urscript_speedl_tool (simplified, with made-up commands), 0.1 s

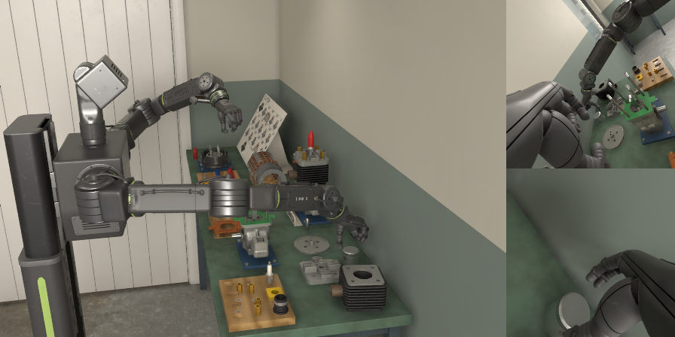R 269 708 1340, 8 100 4, 88 -9 48, 60, tips 13 3 105, 20 76 106, 5 75 105, -8 34 56, -18 33 50. L -82 464 1634, 16 95 -26, -51 31 80, 20, tips 14 -17 90, 14 -62 92, 5 -36 62, -8 -34 55, -18 -33 50. Base. Camera 776, -1 34 94, 100 2 0

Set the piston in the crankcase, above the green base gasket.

right: speedl(in_tool([-0.016, 0.001, 0.038, 0.00, 0.00, 0.00]), a=5)
right: rq_move(65)
right: set_thumb([0.000, 0.000, 0.000])
right: set_index([0.000, 0.000, 0.000])
right: set_middle([0.000, 0.000, 0.000])
right: set_ring([0.000, 0.000, 0.000])
right: set_little([0.000, 0.000, 0.000])
left: speedl(in_tool([0.000, 0.000, 0.000, 0.00, 0.00, 0.00]), a=5)
left: rq_move(192)
left: set_thumb([0.000, 0.000, 0.000])
left: set_index([0.000, 0.000, 0.000])
left: set_middle([0.000, 0.000, 0.000])
left: set_ring([0.000, 0.000, 0.000])
left: set_little([0.000, 0.000, 0.000])
set_base([0.000, 0.000, 0.00])
